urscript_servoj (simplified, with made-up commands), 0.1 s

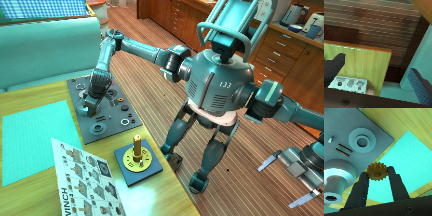R joints 120 65 -118 110 -98 91 -76, 452 -383 187, 15 -30 -94, 88 47 0, 33. L joints 90 100 -64 131 107 -89 4, 317 358 253, 29 -17 -94, 50 86 -1, 110. Torso joints 282. Base. Camera 751 174 772, -62 -39 -68, -60 80 9
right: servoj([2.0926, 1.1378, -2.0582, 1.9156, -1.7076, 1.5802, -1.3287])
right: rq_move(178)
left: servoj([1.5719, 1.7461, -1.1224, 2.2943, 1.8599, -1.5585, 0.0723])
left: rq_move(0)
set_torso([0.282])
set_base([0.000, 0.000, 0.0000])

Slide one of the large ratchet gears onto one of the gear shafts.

right: servoj([2.0671, 0.9229, -1.9934, 1.7761, -1.6095, 1.6244, -1.1765])
right: rq_move(254)
left: servoj([1.5720, 1.7474, -1.1229, 2.2938, 1.8613, -1.5575, 0.0703])
